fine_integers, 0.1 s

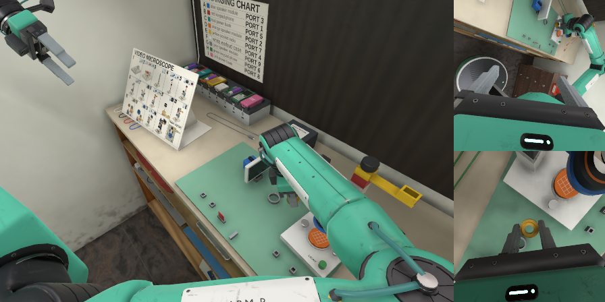R 575 -402 84, 12 -28 -95, -92 -39 -1, 33. L 405 145 406, 13 -64 -76, -17 -77 62, 110. Camera 132 -470 651, 62 40 -68, 52 -85 -3
57515,-40190,8369,24563,-16370,3834,3312,40530,14496,40615,24376,-1562,2352,11000

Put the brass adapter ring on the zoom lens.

57534,-40132,14074,25215,-15407,4033,2318,40504,14504,40620,24372,-1557,2360,11000
